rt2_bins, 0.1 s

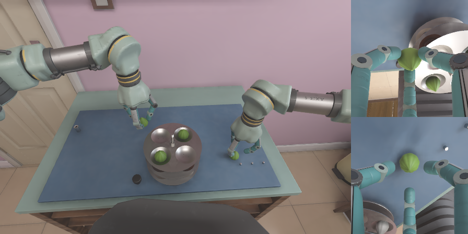R 469 -197 74, 1 0 -100, -97 -26 -1, 46, tips 0 -31 146, 27 16 147, -27 16 147. L 481 142 184, -4 -8 -100, 57 -82 4, 28, tips 0 22 146, 19 -11 147, -18 -10 146. Base. Camera 107 6 598, 69 5 -72, 7 -100 0

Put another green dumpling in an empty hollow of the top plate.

0 128 128 128 128 128 128 172 128 128 128 128 128 128 128 128 128 121 116 125 131 127 120 231 128 128 128 128 128 128 128 128 128 128 128 128
